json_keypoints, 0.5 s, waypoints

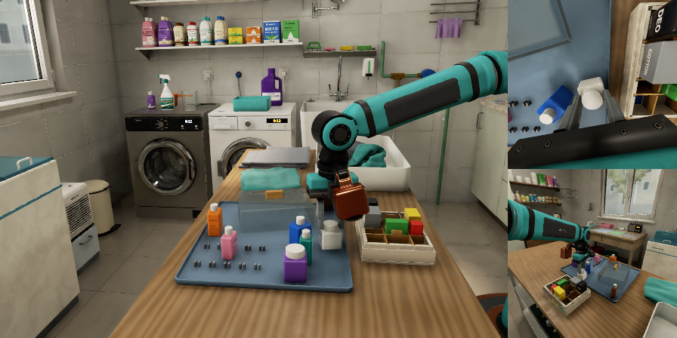R 627 261 887, 0 0 -100, -94 -33 0, 38. Base. Camera 541 1150 1293, 28 -91 -29, -96 -29 -3
{"arm": {"points": [626.9, 260.5, 1006.7, 654.6, 270.4, 886.8, 600.2, 251.4, 886.5]}, "base": [0.0, 0.0, 0.000]}

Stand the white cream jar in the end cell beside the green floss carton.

{"arm": {"points": [627.2, 260.8, 1034.8, 648.7, 268.3, 914.8, 606.1, 253.5, 914.7]}, "base": [0.1, 0.2, 0.000]}
